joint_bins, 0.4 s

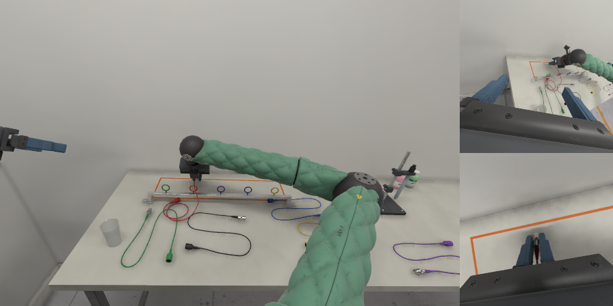R joints 93 44 -89 115 -112 83 72, 781 -131 34, 43 0 -90, 0 -100 0, 13. L joints 57 45 -10 144 78 -100 -126, 544 208 290, 67 -50 -56, -43 -87 25, 110. Torso joints 445. Camera 79 -223 554, 87 -5 -49, -3 -100 5

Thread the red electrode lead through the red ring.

124 127 127 124 124 125 126 0 128 128 128 128 128 128 128 255 128
